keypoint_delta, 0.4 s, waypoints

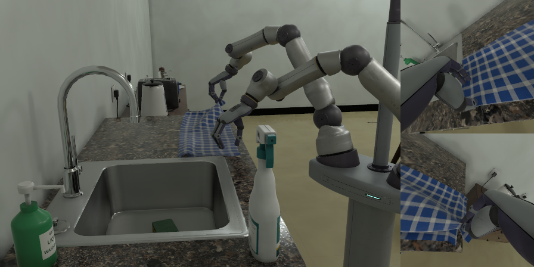R 71 403 1941, -2 100 0, -96 -2 27, 0, tips 16 39 136, 22 52 137, 6 53 138, -12 53 134. L 88 440 1371, -4 100 1, 96 4 28, 48, tips 17 -19 137, 25 -83 138, 6 -84 138, -15 -84 134. Camera 1387, -1 28 96, 100 3 0

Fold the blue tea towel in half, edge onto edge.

R500500500t505535484i498479489m500488493r499501500 L496508500505500503497500501t500500500i500500500m500500499r500500500
